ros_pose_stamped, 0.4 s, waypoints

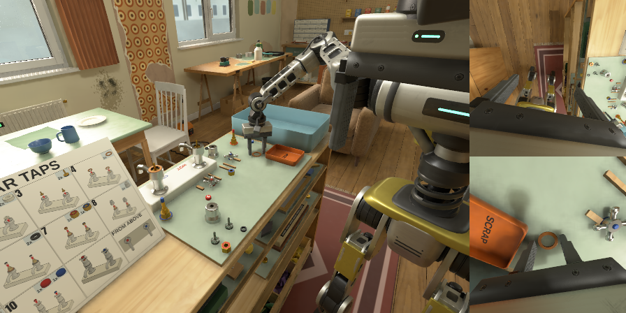R 38 -576 28, 0 0 -100, 87 -50 0, 46. L 404 -1 390, 0 0 -100, 0 -100 0, 110. Base. Camera 649 60 513, -53 -68 -50, -78 63 -4
right_pose: {position: {x: 0.0376, y: -0.5764, z: 0.0280}, orientation: {x: -0.866, y: -0.499, z: 0.001, w: 0.001}}
right_gripper: {position: 0.0464}
left_pose: {position: {x: 0.4039, y: -0.0010, z: 0.3899}, orientation: {x: 1.000, y: 0.001, z: 0.001, w: 0.000}}
left_gripper: {position: 0.1100}
base: {forward: 0.0000, left: 0.0000, turn_left: 0.000}

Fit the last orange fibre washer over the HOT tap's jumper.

right_pose: {position: {x: 0.0376, y: -0.5763, z: 0.0242}, orientation: {x: -0.866, y: -0.500, z: 0.002, w: 0.001}}
right_gripper: {position: 0.0344}
left_pose: {position: {x: 0.4039, y: -0.0009, z: 0.3899}, orientation: {x: 1.000, y: 0.001, z: 0.001, w: 0.000}}
base: {forward: 0.0001, left: 0.0000, turn_left: 0.000}
